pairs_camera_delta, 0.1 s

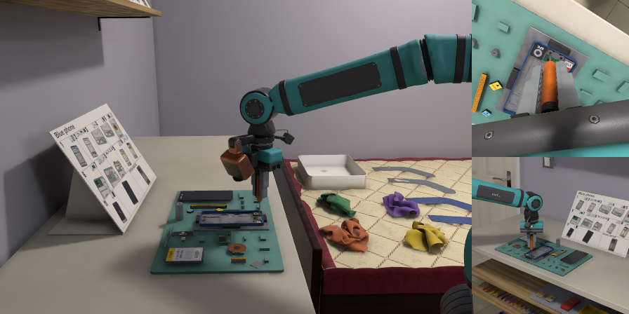R 62 90 1048, 1 96 29, 66 21 -72, 15. Base. Camera 1274, -1 -96 -29

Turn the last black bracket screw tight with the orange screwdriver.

position x=+1 y=+2 z=+1 rotation rx=+0.3 ry=+32.2 rz=+9.5 grip=-14 | base forward=+0 left=+0 turn_left=+0.0
